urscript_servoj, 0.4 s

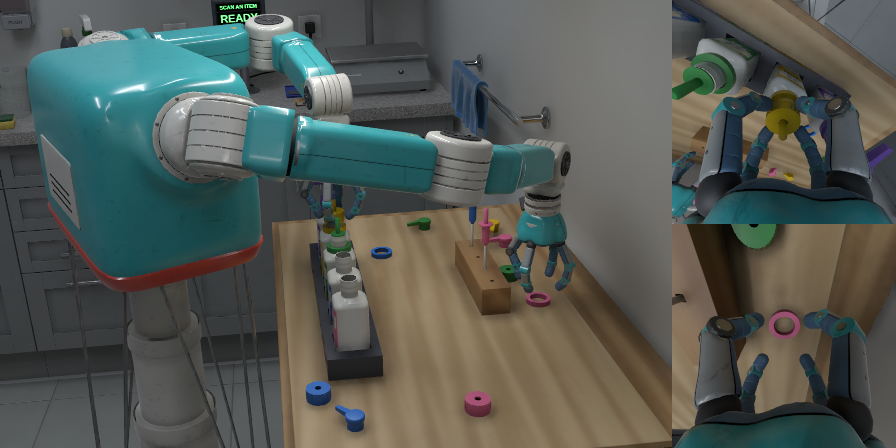R joints 69 38 -73 53 -96 76 -84, 587 -289 59, 0 0 -100, 36 -93 0, 60, tips 0 -37 123, 36 0 123, 0 37 123, -36 0 123. L joints 92 16 -82 101 -90 81 -119, 323 -45 166, 0 0 -100, -75 66 0, 39, tips 0 26 122, 26 0 122, 0 -26 122, -26 0 122. Torso joints 534. Base. Camera -357 -1292 730, 44 81 -38, 87 -50 -5
servoj([1.2076, 0.6715, -1.2817, 0.9239, -1.6673, 1.3323, -1.4598]) # right
rq_move(134) # right
set_thumb([0.000, -0.037, 0.123]) # right
set_index([0.036, 0.000, 0.123]) # right
set_middle([0.000, 0.037, 0.123]) # right
set_ring([-0.036, 0.000, 0.123]) # right
servoj([1.6075, 0.2859, -1.4255, 1.7595, -1.5764, 1.4107, -2.0830]) # left
rq_move(177) # left
set_thumb([0.000, 0.026, 0.122]) # left
set_index([0.026, 0.000, 0.122]) # left
set_middle([0.000, -0.026, 0.122]) # left
set_ring([-0.026, 0.000, 0.122]) # left
set_torso([0.534])
set_base([0.000, 0.000, 0.0000])

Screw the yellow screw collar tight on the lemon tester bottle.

rq_move(133) # right
servoj([1.6058, 0.2846, -1.4223, 1.7604, -1.5788, 1.4151, -1.1454]) # left
rq_move(174) # left
set_index([0.027, 0.000, 0.122]) # left
set_middle([0.000, -0.027, 0.122]) # left
set_base([0.000, 0.000, -0.0004])
